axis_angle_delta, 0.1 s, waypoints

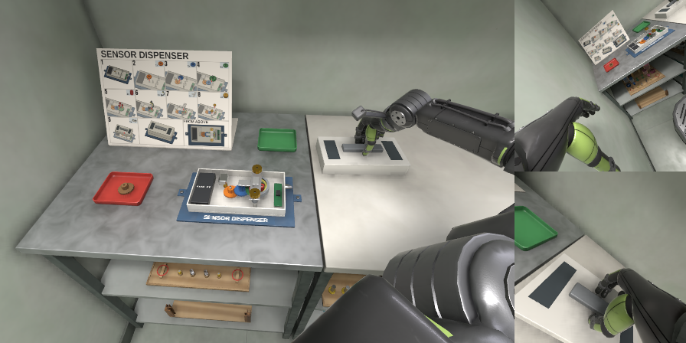R 375 -655 859, 2 0 -100, 80 -61 2, 38, tips 15 20 124, 24 73 125, 7 74 125, -10 41 66, -21 40 59. L 267 413 1076, 0 0 -100, -85 53 0, 96, tips 15 12 123, 21 -106 124, 4 -106 125, -13 -107 122, -28 -104 102. Base. Head -36 45. Camera 85 -48 1343, 57 -41 -71, -59 -81 0

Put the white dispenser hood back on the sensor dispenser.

right position: 0.0 0.0 0.1; rotation: -0.23 -0.04 -0.97 0.7; gripper: 2.7; thumb: 0.0 0.5 0.0; index: 0.0 -0.6 0.0; middle: 0.0 -0.4 0.0; ring: 0.0 0.0 0.0; little: 0.0 0.0 0.0
left position: 0.0 0.0 0.0; rotation: 0.14 -0.51 0.85 0.5
base: 0.0 0.0 0.0
head: 0.1 0.0
